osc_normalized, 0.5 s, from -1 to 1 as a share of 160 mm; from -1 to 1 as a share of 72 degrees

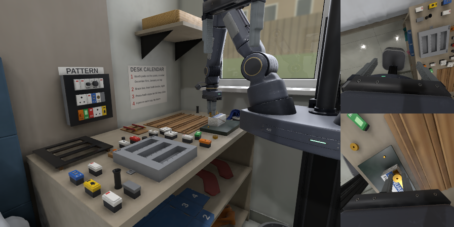R 41 -479 872, 0 0 -100, -10 -99 0, 24. L 444 -35 1147, 0 0 -100, 0 -100 0, 110. Base. Camera 777 249 1093, -53 -82 -21, -84 54 -3

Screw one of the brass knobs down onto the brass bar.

[0.000, 0.000, 0.000, 0.000, 0.001, -0.406, 0.75, 0.000, 0.000, 0.000, 0.000, 0.000, 0.000, -1.00, 0.000, 0.000, 0.000]
